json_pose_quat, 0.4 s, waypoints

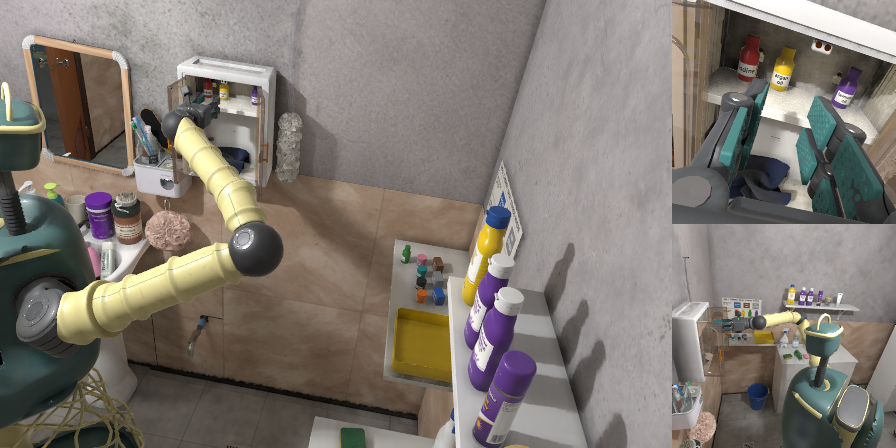R 621 168 1489, 68 73 -11, 73 -68 0, 36. Base. Camera 14 -1268 2110, 52 65 -55, 82 -57 11
{"arm": {"position": [0.621, 0.168, 1.489], "rotation": [0.267, -0.683, -0.296, -0.612], "gripper": 0.036}, "base": [0.000, 0.000, 0.000]}

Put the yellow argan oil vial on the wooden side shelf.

{"arm": {"position": [0.725, 0.284, 1.485], "rotation": [0.267, -0.680, -0.296, -0.615]}}
